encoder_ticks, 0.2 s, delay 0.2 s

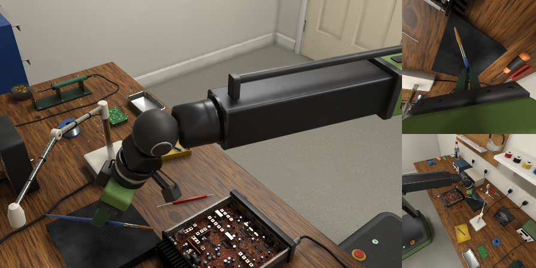R joints -74 293 -16 -65 34, 370 867 75, 36 34 -87, -69 72 0, 7. Torso joints 597. Camera -164 1019 669, 64 -47 -60, -59 -80 0
1209,293,1865,1311,2431,7,597

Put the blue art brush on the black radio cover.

1209,293,1865,1311,2431,0,571
